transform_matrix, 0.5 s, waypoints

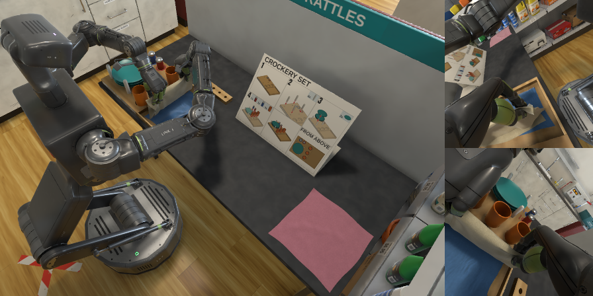R 519 89 906, 9 4 -100, -16 99 2, 0, tips 15 35 125, 25 50 126, 6 49 126, -10 43 56, -22 41 51. L 337 52 903, -13 2 -99, -17 99 4, 0, tips 15 -34 125, 24 -47 125, 8 -49 126, -10 -42 56, -22 -42 51. Base. Camera 18 -760 1753, 37 44 -82, 76 -65 0
right matrix: -0.984 -0.157 0.088 0.519 -0.155 0.987 0.039 0.089 -0.093 0.025 -0.995 0.906; gripper: 0.000; thumb: 0.015 0.035 0.125; index: 0.025 0.050 0.126; middle: 0.006 0.049 0.126; ring: -0.010 0.043 0.056; little: -0.022 0.041 0.051
left matrix: -0.978 -0.166 -0.126 0.337 -0.169 0.985 0.015 0.052 0.121 0.036 -0.992 0.903; gripper: 0.000; thumb: 0.015 -0.034 0.125; index: 0.024 -0.047 0.125; middle: 0.008 -0.049 0.126; ring: -0.010 -0.042 0.056; little: -0.022 -0.042 0.051
base: 0.000 0.000 0.000

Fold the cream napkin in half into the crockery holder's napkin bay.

right matrix: -0.994 -0.061 0.087 0.519 -0.058 0.998 0.037 0.085 -0.089 0.032 -0.996 0.902; thumb: 0.016 0.050 0.121; index: 0.022 0.043 0.123; middle: 0.006 0.042 0.123; little: -0.021 0.041 0.051
left matrix: -0.994 -0.069 -0.089 0.335 -0.074 0.996 0.056 0.068 0.084 0.062 -0.994 0.892; thumb: 0.016 -0.050 0.121; index: 0.022 -0.043 0.123; middle: 0.006 -0.041 0.123; ring: -0.010 -0.043 0.056
